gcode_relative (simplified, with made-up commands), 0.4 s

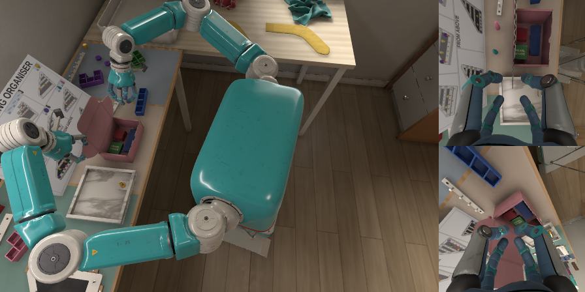R 515 -47 930, 11 34 -93, -34 90 28, 16, tips 0 -15 123, 14 0 122, 0 14 122, -18 0 123. L 553 181 935, 7 -30 -95, -54 -81 22, 45, tips 0 29 123, 29 0 123, 0 -29 123, -29 0 123. Base. Camera 15 337 1602, 15 -43 -89, -94 -33 0

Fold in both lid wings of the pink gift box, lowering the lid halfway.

T1 G91 G1 X15.0 Y-19.7 Z13.3 A-3.1 B-2.0 C28.8 S18.9
